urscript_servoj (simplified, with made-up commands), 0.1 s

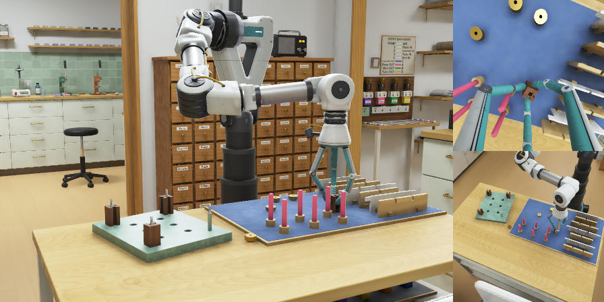R joints 54 32 -66 100 59 -96 -10, 571 -128 805, 0 0 -100, 36 93 0, 17, tips 0 -13 197, 15 5 199, -15 6 198. Torso joints 386. Base. Camera 1464 -1134 1145, -80 58 -16, 59 81 0
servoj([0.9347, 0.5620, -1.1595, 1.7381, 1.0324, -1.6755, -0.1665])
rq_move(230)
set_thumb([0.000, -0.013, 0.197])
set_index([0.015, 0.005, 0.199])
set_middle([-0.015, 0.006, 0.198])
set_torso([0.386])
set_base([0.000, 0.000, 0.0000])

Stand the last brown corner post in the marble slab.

servoj([0.9374, 0.5633, -1.1570, 1.7418, 1.0358, -1.6799, -0.1654])
rq_move(252)
set_thumb([0.000, -0.009, 0.196])
set_index([0.001, 0.001, 0.194])
set_middle([-0.003, 0.002, 0.194])
